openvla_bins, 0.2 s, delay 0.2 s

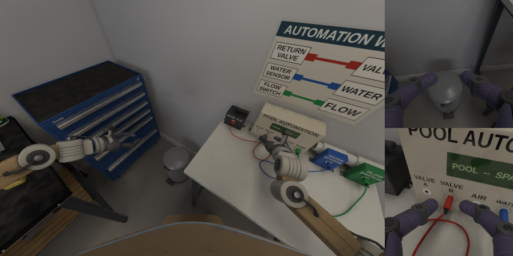R 371 45 605, 31 -33 89, 94 25 -23, 25, tips 0 -21 146, 0 20 147. L -277 49 624, 54 -11 84, 76 48 -43, 28, tips 0 22 146, 0 -22 147. Base. Head 0 49. Camera 592, 0 -66 -75

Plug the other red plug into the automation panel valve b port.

128 134 114 124 110 105 77 128 126 128 128 129 128 129 128 128 128 128 128 57 128 128 128 128 128 128 128 128 128 128 128
